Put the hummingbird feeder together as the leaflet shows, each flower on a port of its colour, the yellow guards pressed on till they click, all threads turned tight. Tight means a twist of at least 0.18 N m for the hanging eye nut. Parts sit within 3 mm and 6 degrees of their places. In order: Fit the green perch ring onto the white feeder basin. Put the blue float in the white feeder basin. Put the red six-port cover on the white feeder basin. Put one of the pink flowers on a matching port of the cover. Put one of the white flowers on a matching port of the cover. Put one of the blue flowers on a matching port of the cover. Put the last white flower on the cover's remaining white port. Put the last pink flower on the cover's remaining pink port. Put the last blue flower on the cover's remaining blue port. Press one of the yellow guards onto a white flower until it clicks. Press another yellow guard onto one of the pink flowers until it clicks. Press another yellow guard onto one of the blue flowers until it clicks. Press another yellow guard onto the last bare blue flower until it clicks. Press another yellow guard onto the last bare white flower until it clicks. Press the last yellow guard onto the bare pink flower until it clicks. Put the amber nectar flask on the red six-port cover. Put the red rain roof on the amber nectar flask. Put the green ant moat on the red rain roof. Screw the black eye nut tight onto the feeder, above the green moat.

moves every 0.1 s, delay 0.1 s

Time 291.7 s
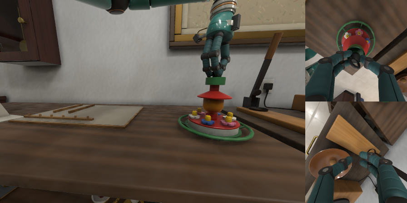C510 R629495322487592538446461575015t500483645i512516647m488516647e618442227 L548489327500600499590501544015t500516644i512483646m488485645e473438327 E531510

L501503499500556499500
L501503499500556500500
L501503499500556500500
L500503499500556500500
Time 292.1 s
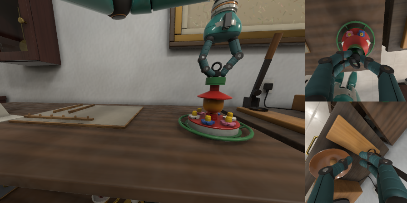C510 R629495322487592538446461575015t500483645i512516647m488516647e618442227 L548489327499600499593500464015t500516644i512483646m488485645e474441328 E531510

L500503499499557500500e500504501
L500503499499557500500
L500503500499556499500
L500503500499556499500
